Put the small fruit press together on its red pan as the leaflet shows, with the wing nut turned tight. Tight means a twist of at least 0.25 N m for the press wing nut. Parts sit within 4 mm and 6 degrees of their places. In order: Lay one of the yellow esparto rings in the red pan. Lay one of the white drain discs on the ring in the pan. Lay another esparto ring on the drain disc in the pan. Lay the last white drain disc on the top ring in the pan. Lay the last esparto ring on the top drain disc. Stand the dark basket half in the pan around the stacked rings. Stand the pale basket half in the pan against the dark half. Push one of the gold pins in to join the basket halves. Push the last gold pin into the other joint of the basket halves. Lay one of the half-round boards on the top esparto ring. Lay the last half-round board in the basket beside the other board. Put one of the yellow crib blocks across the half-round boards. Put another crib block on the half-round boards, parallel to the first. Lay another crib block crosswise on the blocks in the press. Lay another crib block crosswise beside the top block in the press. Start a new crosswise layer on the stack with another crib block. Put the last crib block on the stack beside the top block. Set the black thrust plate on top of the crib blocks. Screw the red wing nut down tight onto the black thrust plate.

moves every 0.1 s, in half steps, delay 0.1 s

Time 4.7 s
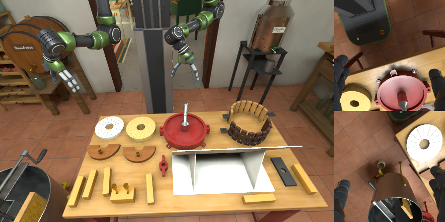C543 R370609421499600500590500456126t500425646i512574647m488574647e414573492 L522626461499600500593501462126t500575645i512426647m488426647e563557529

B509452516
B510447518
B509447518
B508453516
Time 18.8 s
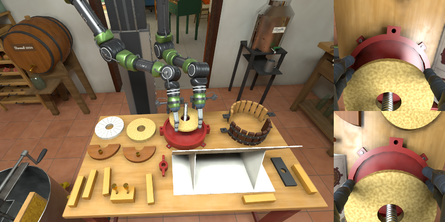C543 R503652396496600501479498598112t500434645i512561647m488567646e429583458 L535652400502600501503501400113t500566646i512436647m488435646e493598494

R503554504m500495501 L495558502t500492502i500506502m500508502
R502542501t500505501i500499500m500493501 L496546503t500493502i500505501m500508502
R499534502i500498500 L496536503t500496501i500502500m500506501
R491520500t500501500i500499500m500498501 L504522505t500499500i500498499m500503500
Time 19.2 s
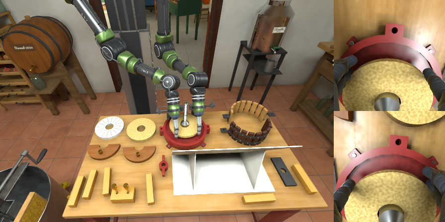C543 R503662397496600501479499598112t500435646i512561647m488567646e431581457 L535662400502600501503501400110t500565646i512441648m488433646e493598494

R482510499t500498500i500501500m500501501 L513510505t500502500i500496499m500500501
R476502498t500496500i500504500m500502500 L522502505t500503499i500495499m500498500
R473498499t500494500i500508500m500504500 L522498505t500506500i500491500m500494500
R479490500t500496500i500507500m500502500 L516490504i500492500m500496500
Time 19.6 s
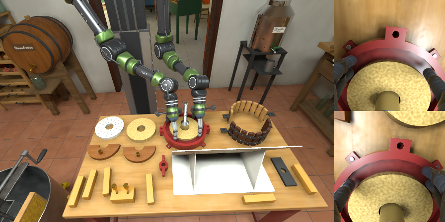C543 R501665396497600500479499598116t500432646i512563647m488568646e428583458 L537664401502600501503501400115t500567646i512437647m488432646e494598493

R488478500 L508476502t500503500m500498500
R495450502i500502499 L502448501
R495418502 L495418502m500501501
R485392506500504500500 L486392501498504499500
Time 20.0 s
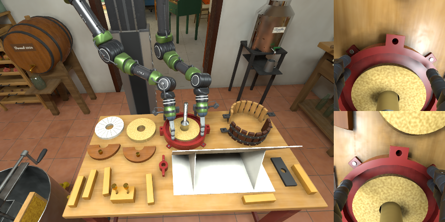C543 R499659396497600500479499598123t500429646i512569647m488570646e425585460 L539659401502600501503501400124t500571646i512430647m488429646e494598493

R474378511500508500500t500504500i500497500m500495500 L475378500500508500500t500496500i500504500m500505500
R462372515500514500500t500505500i500495500 L463372498500514500500t500495500i500505500
R453374520500516500500m500495500 L452374496500516500500m500504500
R447380521502518501500t500503501i500498501m500498501 L446378495500518500500t500497501
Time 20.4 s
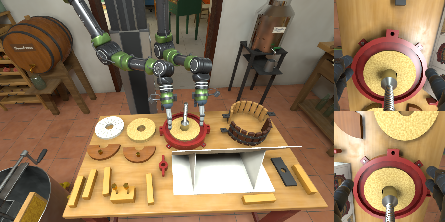C543 R494638398498600500484500599115t500433646i512565647m488565647e420589463 L535638401503600500497500400115t500567646i512434647m488434647e494598493

R443388521502520501500t500509502i500493502m500492502 L439386494502520501500t500490502i500507502m500508502
R431410526502524501500t500502500i500498500m500498500 L427408492502524501500t500498500i500502500m500502500
R419436531501528503500t500505501i500495501m500495501 L414438491502528501500t500493501i500506501m500506501
R407474536501534503500t500496499i500503499m500504499 L398476490502534501500t500505499i500498499m500498499
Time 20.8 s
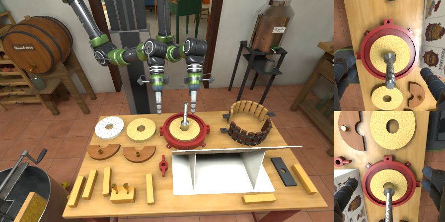C543 R484619401498600500497500600105t500438647i512561648m488560648e415591465 L523619399503600500484500401105t500561647i512439648m488438648e495598490

R402506537501536503500 L388506491500536500500t500504499i500497499
R399536538502538501500 L384532491499538502500
R402550537500538500500t500498499 L384546491499536502500t500502499
R405556536500536500500 L384556491501536503500
